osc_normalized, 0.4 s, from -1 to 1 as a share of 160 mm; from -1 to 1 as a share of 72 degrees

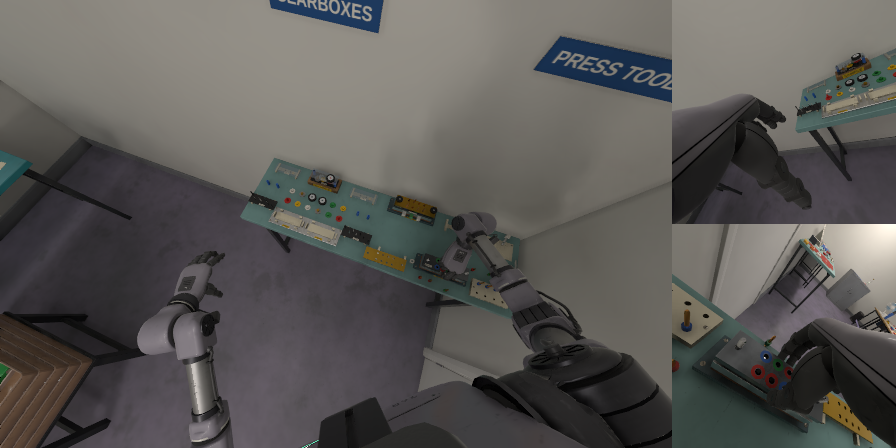R 218 -470 65, 2 3 -100, -75 66 0, 44, tips 14 16 124, 23 75 126, 5 75 126, -12 43 56, -28 40 51. L 435 277 231, 21 -9 -97, -94 24 -23, 96, tips 15 12 123, 26 -105 124, 5 -106 125, -16 -106 122, -40 -102 103. Base. Camera 212 -19 933, 34 -12 -93, -35 -94 0

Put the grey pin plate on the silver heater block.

[-0.003, 0.000, -0.039, 0.002, 0.001, -0.001, 0.40, 0.000, 0.000, 0.000, 0.000, 0.000, 0.000, 0.000, 0.000, 0.000, 0.000, 0.000, 0.000, 0.000, 0.000, 0.000, 0.000, 0.000, 0.000, 0.000, 0.000, 0.000, -1.00, 0.000, 0.000, 0.000, 0.000, 0.000, 0.000, 0.000, 0.000, 0.000, 0.000, 0.000, 0.000, 0.000, 0.000, 0.000, 0.000, 0.000, 0.000]
